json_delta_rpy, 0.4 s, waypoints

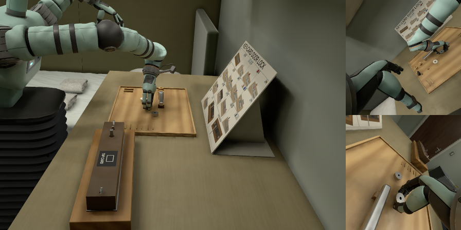R 540 -79 843, -1 0 -100, -36 -93 0, 23, tips 13 21 105, 20 57 105, 6 56 106. L 384 133 1084, 0 0 -100, -100 0 0, 81, tips 13 10 103, 18 -89 104, 3 -90 105. Base. Camera 474 -1218 1327, 13 90 -41, 99 -12 5

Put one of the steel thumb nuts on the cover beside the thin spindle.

{"right": {"grip": 0.07, "thumb": {"thumb_x": 1.0, "thumb_y": 8.7, "thumb_z": -1.9}, "index": {"index_x": 0.2, "index_y": -5.0, "index_z": -0.7}, "middle": {"middle_x": 0.0, "middle_y": -6.3, "middle_z": -1.6}}, "left": {"position": {"x": -0.1, "y": 0.0, "z": 0.0}, "rotation": {"roll": 0.1, "pitch": 0.0, "yaw": 0.0}}, "base": {"forward": 0.0, "left": 0.1, "turn_left": 0.0}}
